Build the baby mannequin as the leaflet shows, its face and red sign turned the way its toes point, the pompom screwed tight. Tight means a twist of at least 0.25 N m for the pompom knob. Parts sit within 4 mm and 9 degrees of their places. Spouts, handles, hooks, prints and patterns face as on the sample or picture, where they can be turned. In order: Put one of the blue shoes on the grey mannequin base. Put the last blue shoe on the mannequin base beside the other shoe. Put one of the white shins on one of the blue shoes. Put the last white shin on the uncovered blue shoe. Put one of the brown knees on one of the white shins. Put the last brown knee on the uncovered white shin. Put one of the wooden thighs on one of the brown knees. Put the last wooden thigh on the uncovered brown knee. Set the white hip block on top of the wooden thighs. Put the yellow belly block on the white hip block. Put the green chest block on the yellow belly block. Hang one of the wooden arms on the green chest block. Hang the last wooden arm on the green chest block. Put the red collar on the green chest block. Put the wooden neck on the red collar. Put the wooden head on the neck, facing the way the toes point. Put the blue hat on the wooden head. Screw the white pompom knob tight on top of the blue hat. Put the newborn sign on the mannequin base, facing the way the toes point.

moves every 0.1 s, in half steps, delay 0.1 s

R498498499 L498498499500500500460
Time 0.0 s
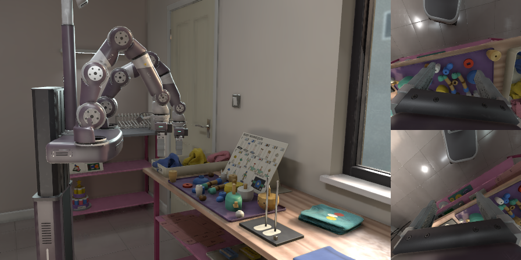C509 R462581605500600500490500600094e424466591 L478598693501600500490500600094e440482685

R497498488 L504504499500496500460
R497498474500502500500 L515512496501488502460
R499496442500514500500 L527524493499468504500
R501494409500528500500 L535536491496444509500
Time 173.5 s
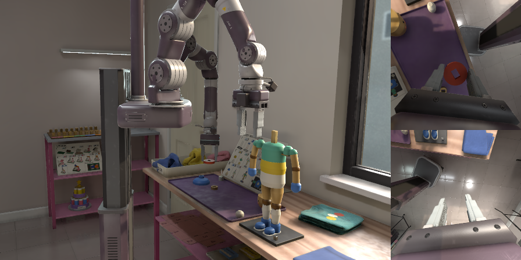C509 R537543501500600500572500431045e503430525 L519599664498595468400500506054e513474674

L558412400495504497500
L559412402496504499500
L561412401
L562412399496502499500
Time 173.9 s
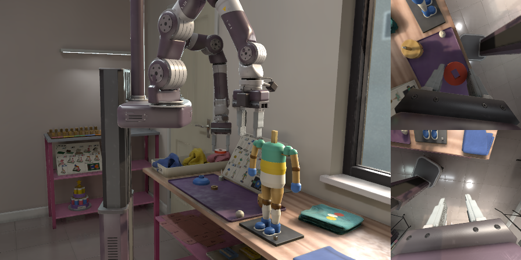C509 R537544501500600500572500431045e503430525 L532582644498595468400501509054e516458655

L560412397496504499500
L560414399
L560416399498504501500
L562418397
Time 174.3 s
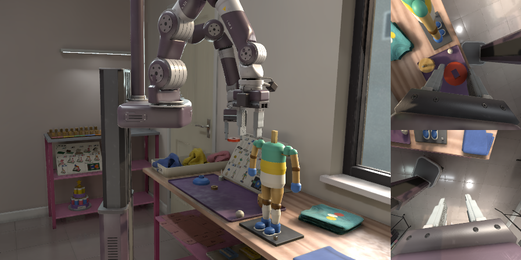C509 R537544500500600500572500431045e503430525 L544564623497594467401501511054e515446641

L564420396496504499500
L565426394
L567430391
L567440387498502501500
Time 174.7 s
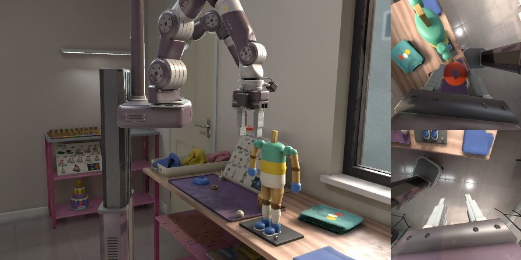C509 R537544500500600500572500431045e503430525 L557549601496594467401501513054e516442630

L569452387
L562480397498502499500
L550506416
L530522449
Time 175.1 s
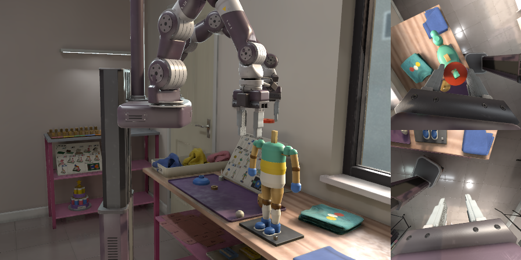C509 R537544500500600500572500431045e503430526 L571542580495594467401500515054e522449619

L515524477
L503516495
hold
hold
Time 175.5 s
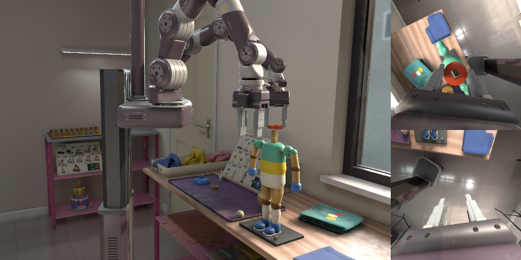C509 R537544500500600501572500431045e503430526 L574546575496594466401501514054e524452617

hold
hold
hold
hold
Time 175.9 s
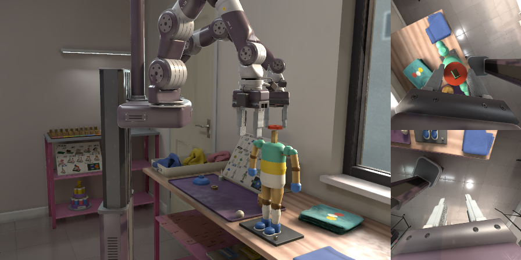C509 R537544500500600501572500431045e503430525 L574546574496594466401501514054e524452617

L495498505
hold
hold
hold
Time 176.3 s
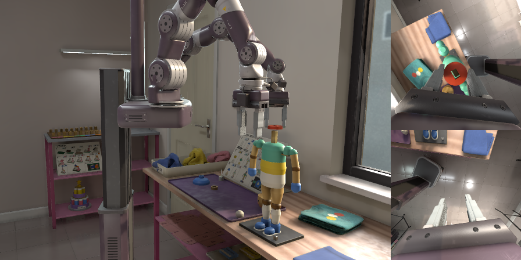C509 R537544500500600501572500431045e503430526 L574546575496594466401501514054e524452618

hold
L497500503
L497504505498500501500
L497506505
L497506505
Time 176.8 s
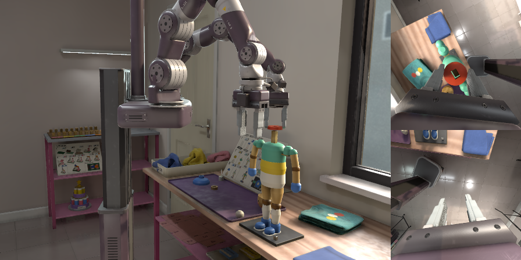C509 R537544500500600501572500431045e503430526 L574547575496594465401501514054e525453618

L497506503
L497506503
L498504501
L499504502
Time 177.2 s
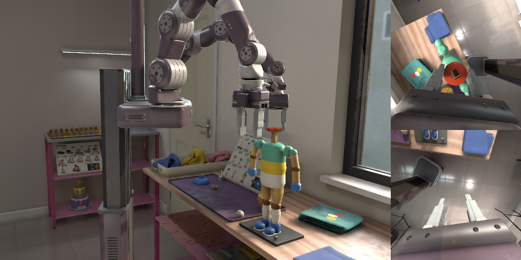C509 R537544500500600501572500431045e503430525 L574549575496594465401501514054e525453618

L497504503
L497506503
L497506503
L497508503
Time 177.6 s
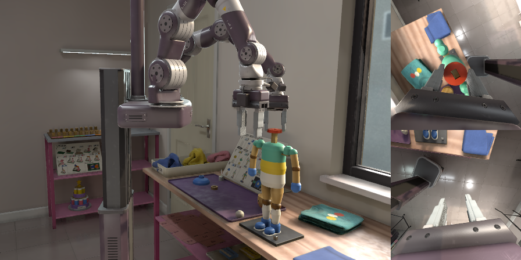C509 R537544500500600501572500431045e503430526 L574550575496594465401501514054e526454617

L497510503
L497510503
L497510503
L499510502
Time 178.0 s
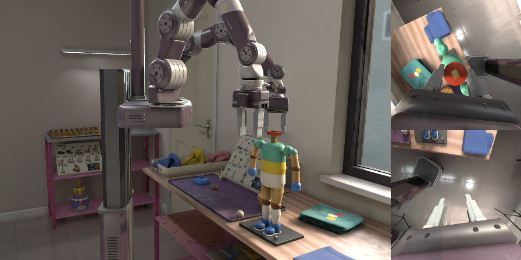C509 R537544500500600501572500431045e503430526 L574552575496594465401501514054e526455617

L499512502
L497510503
L497510503499498498500
L497510503
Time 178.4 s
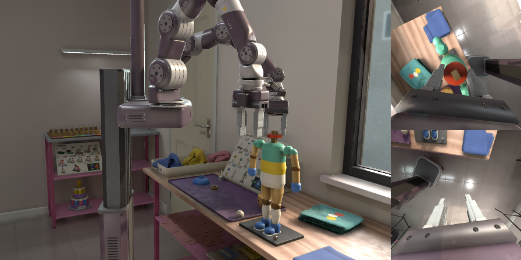C509 R537544500500600501572500431045e503430526 L574555575496594465401501514054e527457617

L497510503
L499510502
L499510502
L497510503
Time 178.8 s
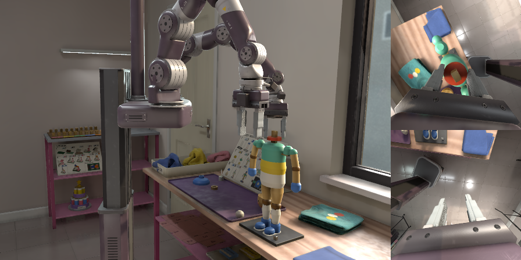C509 R537544500500600501572500431045e503430526 L574558575496594465401501514054e528458616

L497510503
L497510503
L497506503
hold
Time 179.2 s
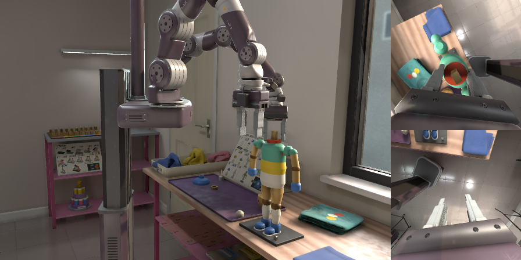C509 R537544500500600501572500431045e503430526 L574560575497594465401502514054e528460616

hold
L499500502500500500512
hold
hold
hold
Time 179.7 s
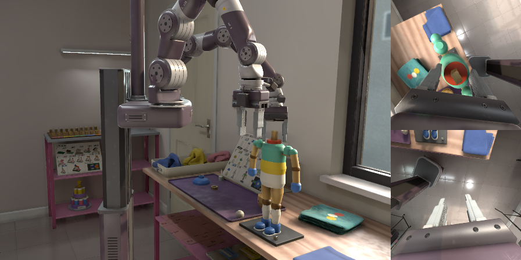C509 R537544500500600501572500431045e503430526 L574560575497594465401501514066e528460616

hold
hold
L497480503
L497460503
L497438503
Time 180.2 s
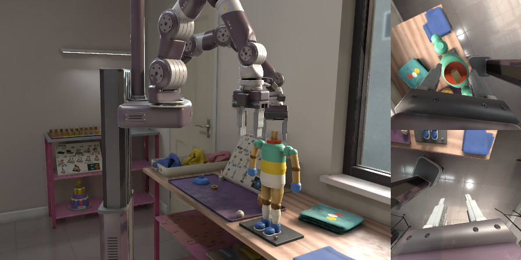C509 R537544500500600501572500431045e503430526 L574556575497594465401501514066e527457617

L495428505
L487442528
L477472556500498500500
L465508588498492501500
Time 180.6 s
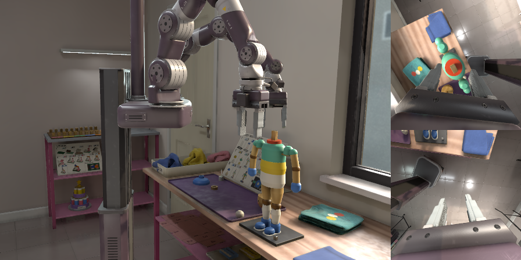C509 R537544500500600501572500431045e503430526 L572546580497594465401502513066e522449621

L457534611499486502480
L453556620501482502500
L454568618500478500500
Re502500499 L455576613500476500500e498528556
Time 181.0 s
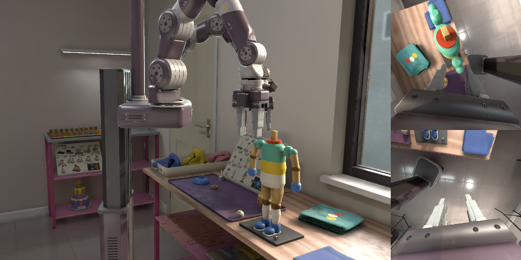C509 R537543501500600501572500431045e503430525 L563556603501593463400502501046e521448633

L457580613500474500500
L459582610500472500500
L457586611500468500500
L460586608500468500500
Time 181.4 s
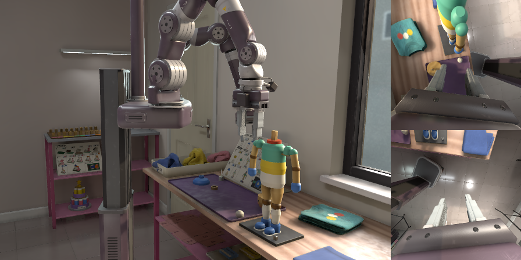C509 R537544500500600501572500431045e503430525 L555573626509592463402501481046e521457646

L460586608500468500500
L458590608502468499500
L460588606502468499500
L458590608500468500500
